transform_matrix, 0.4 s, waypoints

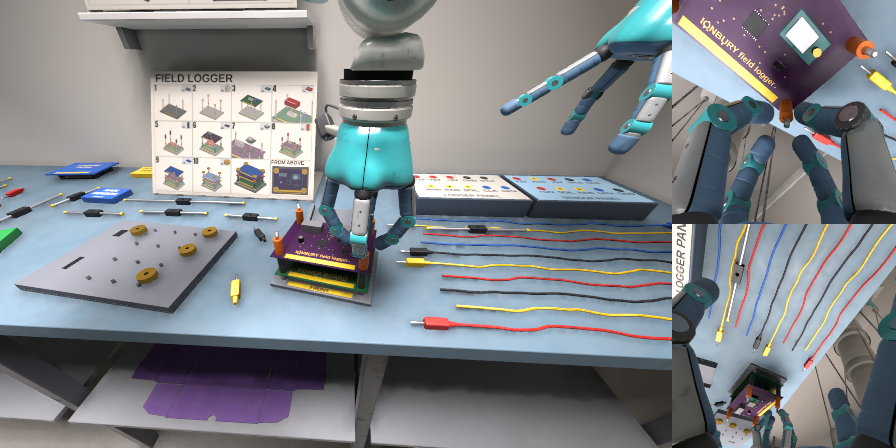R 454 -311 205, -2 12 -99, -91 42 7, 116, tips 0 -65 123, 95 0 110, 0 65 123, -96 0 108. L 372 -32 107, 0 0 -100, 97 -25 0, 25, tips 0 19 123, 19 0 123, 0 -19 123, -18 0 123. Base. Head 0 34. Camera 165 0 268, 82 0 -57, 0 -100 0
right matrix: -0.422 -0.906 -0.024 0.454 -0.901 0.417 0.119 -0.311 -0.098 0.072 -0.993 0.205; gripper: 0.116; thumb: 0.000 -0.065 0.123; index: 0.095 0.000 0.110; middle: 0.000 0.065 0.123; ring: -0.096 0.000 0.108
left matrix: 0.248 0.969 0.001 0.372 0.969 -0.248 -0.002 -0.032 -0.001 0.002 -1.000 0.107; gripper: 0.025; thumb: 0.000 0.019 0.123; index: 0.019 0.000 0.123; middle: 0.000 -0.019 0.123; ring: -0.018 0.000 0.123
base: 0.000 0.000 0.000
head: 0.002 0.600

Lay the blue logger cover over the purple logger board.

right matrix: 0.312 -0.949 -0.051 0.393 -0.946 -0.315 0.072 -0.351 -0.085 0.025 -0.996 0.205; index: 0.097 0.000 0.108; ring: -0.096 0.000 0.109
left matrix: 0.068 0.998 -0.013 0.361 0.997 -0.069 -0.035 0.036 -0.036 -0.010 -0.999 0.155; gripper: 0.092; thumb: 0.000 0.057 0.123; index: 0.057 0.000 0.123; middle: 0.000 -0.057 0.123; ring: -0.057 0.000 0.123
